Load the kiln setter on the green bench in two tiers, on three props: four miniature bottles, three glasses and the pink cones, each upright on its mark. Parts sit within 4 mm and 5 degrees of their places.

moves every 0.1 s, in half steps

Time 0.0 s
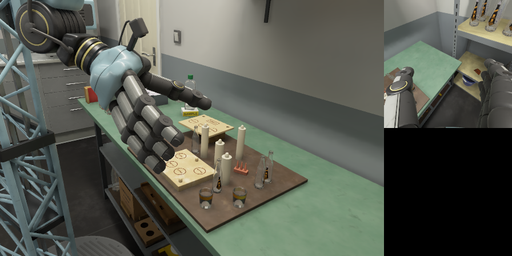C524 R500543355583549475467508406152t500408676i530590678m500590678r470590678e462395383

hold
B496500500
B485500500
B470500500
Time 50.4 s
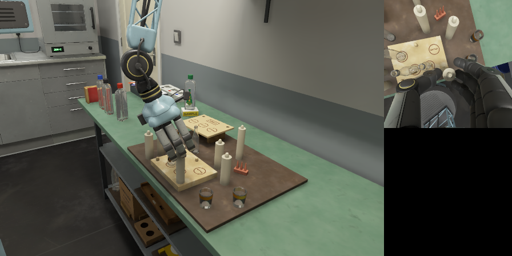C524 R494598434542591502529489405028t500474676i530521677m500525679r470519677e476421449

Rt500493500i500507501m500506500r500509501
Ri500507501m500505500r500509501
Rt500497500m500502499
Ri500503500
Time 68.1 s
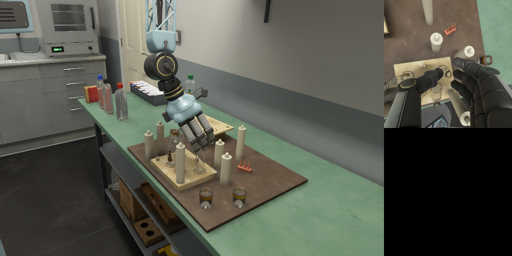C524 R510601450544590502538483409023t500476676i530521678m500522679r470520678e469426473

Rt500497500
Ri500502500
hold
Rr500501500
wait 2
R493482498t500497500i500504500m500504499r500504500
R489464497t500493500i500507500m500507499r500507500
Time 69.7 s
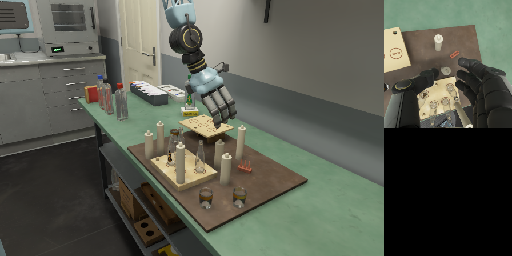C524 R529584470543590503535487407039t500467676i530530678m500530678r470530678e461412473

R574504561504502501500
R562524548504502501500
R542534529
R525530515
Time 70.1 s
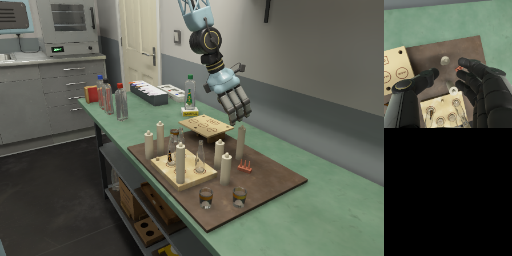C524 R543587480542591504533489406039t500467676i530530678m500530678r470530678e465419474

R510518505
hold
hold
hold
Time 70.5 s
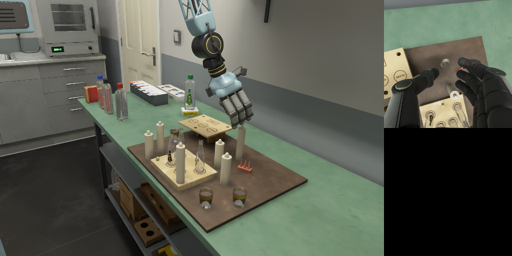C524 R544590481543590505533489406039t500467676i530530678m500530678r470530678e466422474

R506516505
R515534508
R521552508
R524556510
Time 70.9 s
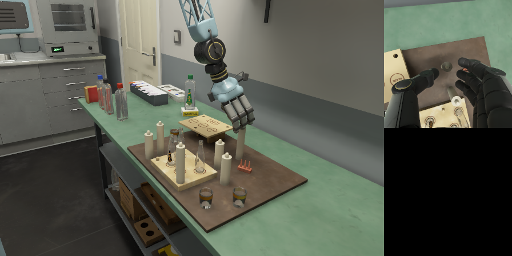C524 R547596482543590505533489406039t500467676i530530678m500530678r470530678e469428475

R519546507
R514530504
R506514500
hold
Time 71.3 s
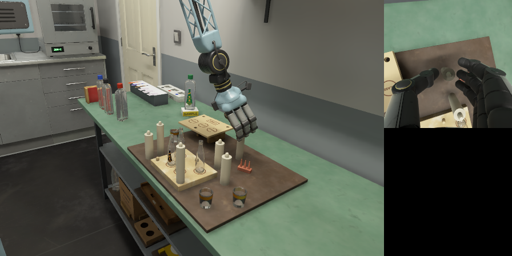C524 R550603483543590505533489406039t500467676i530530678m500530678r470530678e471436475

R498500501
hold
hold
hold
Rt500503500i500497500m500497500r500496500
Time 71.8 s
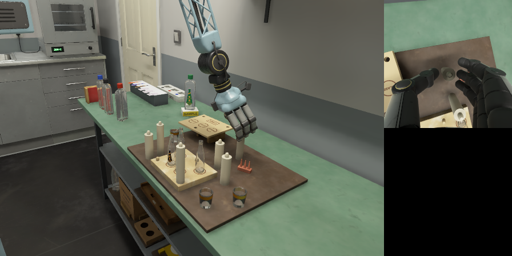C524 R550603483543590505533489406039t500467676i530530678m500530678r470530678e471436475

Rt500505500i500495500m500496500r500495500
Rm500496500r500495500
Rt500504500i500495500m500496500r500495500
Rt500504500i500495500m500496500r500495500
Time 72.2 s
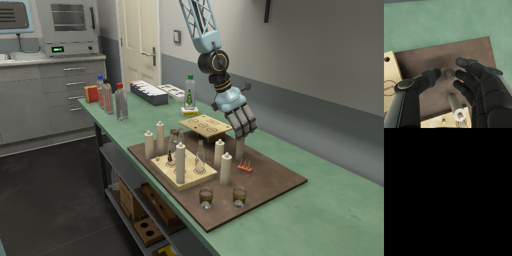C524 R550603483543590505533489406029t500472676i530525678m500525678r470524678e471436475

Rt500504500m500496500
Rt500501500i500499500m500500501r500499500
Rt500503499i500499499m500499499r500499499
Rt500505498i500498499m500498499r500498499
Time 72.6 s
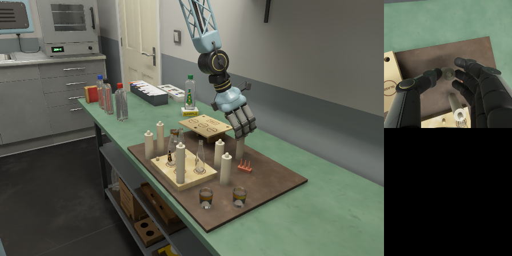C524 R550603483543590505533489406026t500475675i530522677m500524678r470521678e471436475

hold
Rt500504499m500497500r500498500
Rm500496499
hold
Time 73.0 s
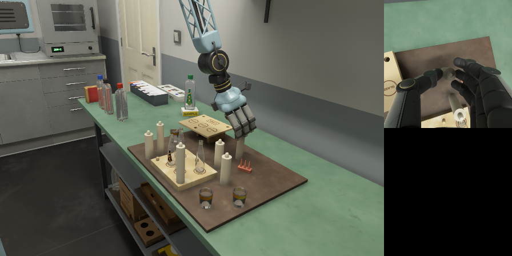C524 R550603483543590505533489406025t500476675i530520677m500524678r470519677e471436475

Ri500499500
Rr500499500
R500488500
R500470500
R496444499
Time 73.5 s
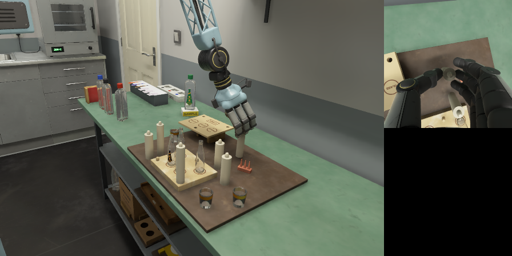C524 R550599483543590505533489406025t500476675i530520677m500524678r470518677e470433475

R486420496500498500500m500495499
R471406492500496500500i500499500
R453406489500494500500
R435414486498492501500t500504499e455406488
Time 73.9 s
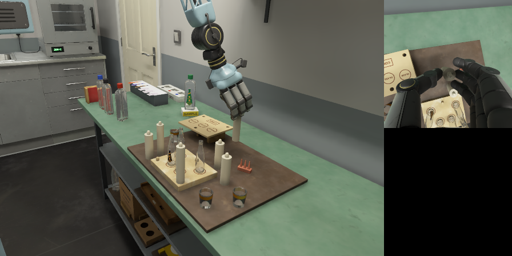C524 R542580482543590506536489407024t500476675i530519677m500524678r470518677e464416472

R420426482498492501500e452414491
R409440481501492502500e453422491
R404452478501492502500e455432490
R401462477500490500500
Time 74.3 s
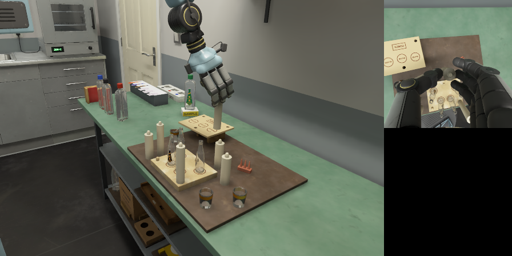C524 R523568478543590509542489410024t500477675i530519677m500524678r470518677e454399470

R397470476498490501500
R393476477499490502500
R393482477501492502500
R395490475501492502500
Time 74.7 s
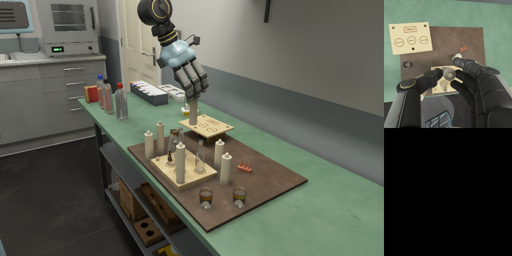C524 R500563473542590512548489413024t500477675i530519677m500524678r470518677e446389470

R395500475498490501500
R398516478498490501500
R400536479501492502500e504530536
R417558481501492502500e526560545
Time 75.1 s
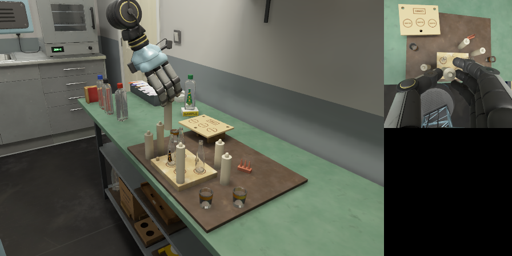C524 R479568469541590514554489416024t500477675i530519677m500524678r470518677e444390474

R437580485500492500500
R460592491
R480592496500498500500
R493576498
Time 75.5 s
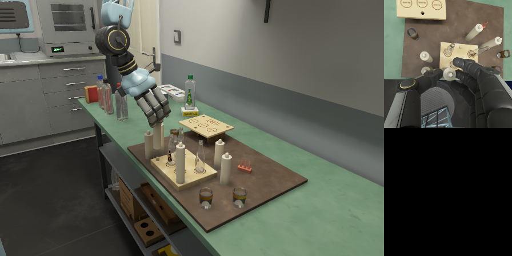C524 R471587467541590515556489418024t500477675i530519677m500524678r470518677e454410484

R497554497
R498530499e510536512
R498512501e502514508
Re499502502
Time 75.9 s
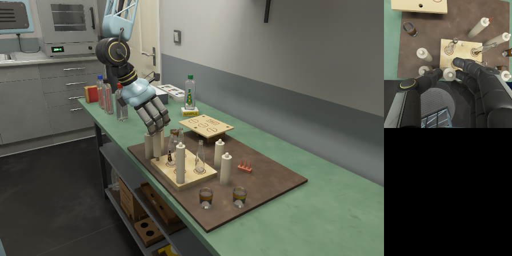C524 R471593467541590516556489418024t500477675i530519677m500524678r470518677e457420487

hold
hold
R499502498
R499506496
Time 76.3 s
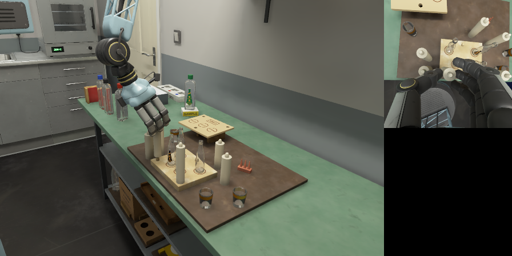C524 R471593467541590516556489418024t500477675i530519677m500524678r470518677e457420487

R501508496
R501508498
R500510500
R499512502
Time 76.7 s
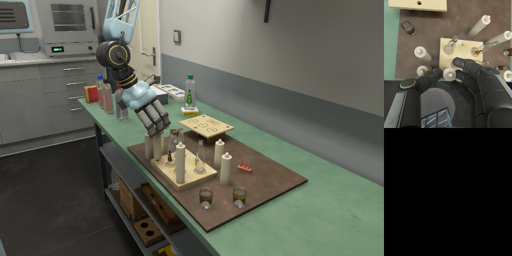C524 R471596467541590516556489418024t500477675i530519677m500524678r470518677e458422487

R498514501
R498514501
hold
hold
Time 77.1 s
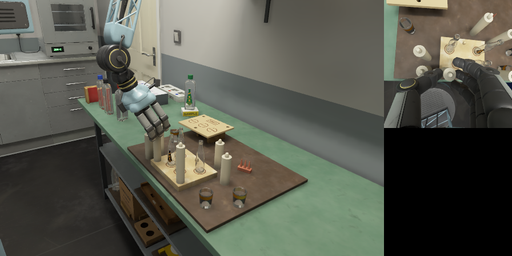C524 R471598467541590516556489418024t500477675i530519677m500524678r470518677e459425487

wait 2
R500500500t500502500m500497499
Rt500499500m500499500
Ri500501500m500501500r500501500
Rm500501500
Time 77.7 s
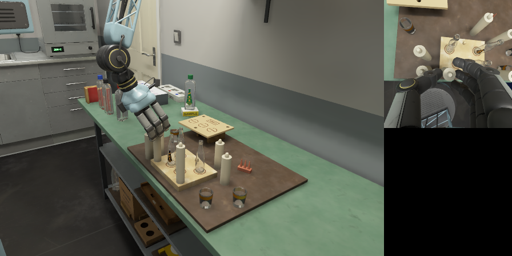C524 R471598467541590516556489418026t500475675i530519677m500525678r470518677e459425487

Rt500499500i500502500m500502500r500502500
Ri500502500r500502500
Rt500495500i500506500m500505500r500506500
Rt500494500i500508500r500509500
Ri500507501m500502500
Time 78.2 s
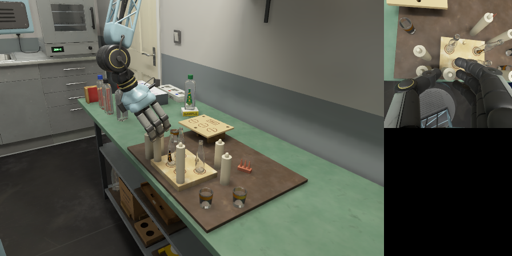C524 R471598467541590516556489418034t500472675i530525677m500529678r470524677e459425487

Ri500505501r500505501
hold
hold
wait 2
R497482497500498500500t500498501i500501500m500501500r500501500
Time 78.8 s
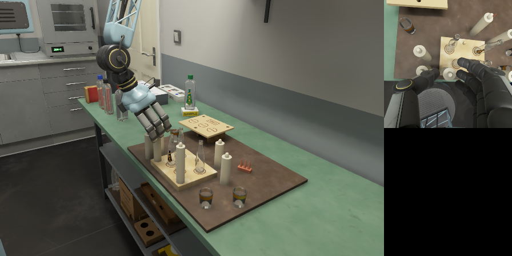C524 R471598467541590516556489418037t500469675i530529678m500530678r470529678e459425487

R494464495500494500500
R491448497501484502500i500501500e484444482
R490440501499474502500e481434477
R492444509498470501500
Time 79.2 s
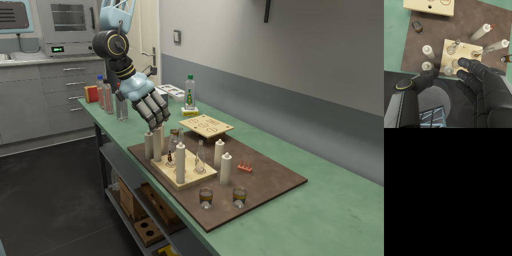C524 R469586467538590520567489427040t500467676i530530678m500530678r470530678e456414484

R497454518500472500500
R501468525501474502500
R503478532499474502500
R506488540498474501500
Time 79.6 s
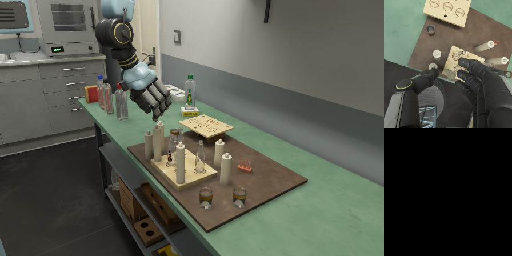C524 R469580473532591527580489441040t500467676i530530678m500530678r470530678e453405480

R505496544498472501500
R507508544500472500500
R508518539501474502500
R507530531501474502500e513526509
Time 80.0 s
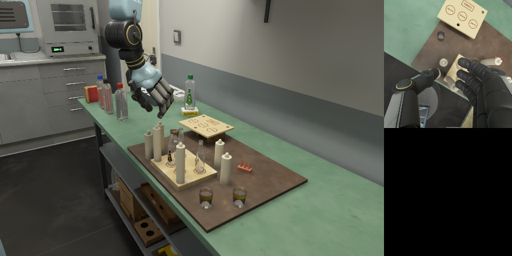C524 R471582482526591532590489458040t500467676i530530678m500530678r470530678e452405481

R507536525500476500500e516536512
R503536516500480500500e517536509
R503528510500486500500
R501516502500492500500
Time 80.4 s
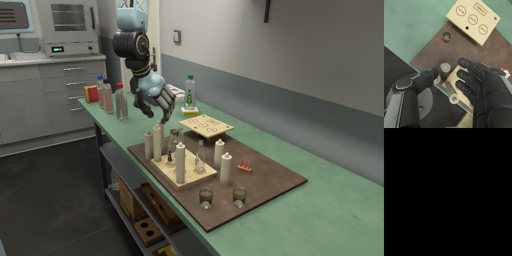C524 R472589485522591535595489471040t500467676i530530678m500530678r470530678e455412483

R500506500
hold
hold
R501516504
R500534508
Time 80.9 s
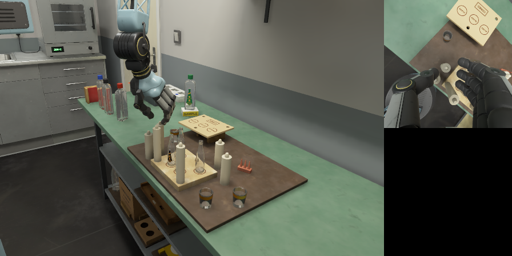C524 R472591485522591535595489471040t500467676i530530678m500530678r470530678e456414483

R501550512
R503556512
R502546508
R502530506
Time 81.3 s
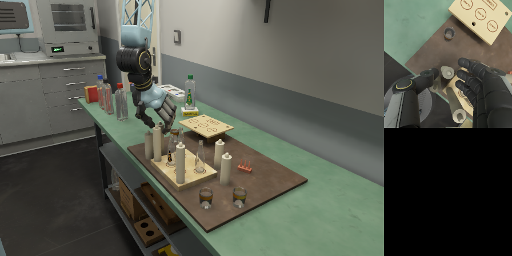C524 R472601487521591535595489471040t500467676i530530678m500530678r470530678e459425487

R501514504
hold
hold
hold
Rt500504500i500497500m500496500r500496500
